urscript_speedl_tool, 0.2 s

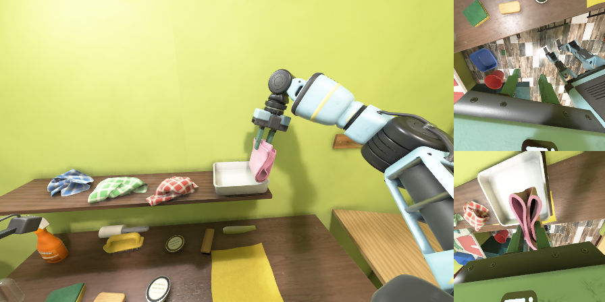R 121 186 499, -24 97 -2, 97 24 6, 22. L -332 329 95, 0 100 -1, 92 0 -39, 41. Base. Head -22 22. Camera 646, 0 38 93, 100 0 0

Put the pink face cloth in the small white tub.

speedl(in_tool([-0.005, -0.003, 0.002, 0.00, 0.00, 0.00]), a=5) # right
rq_move(204) # right
speedl(in_tool([0.000, 0.000, 0.000, 0.00, 0.00, 0.00]), a=5) # left
rq_move(161) # left
set_base([0.000, 0.000, 0.00])
set_head([0.00, 0.00])
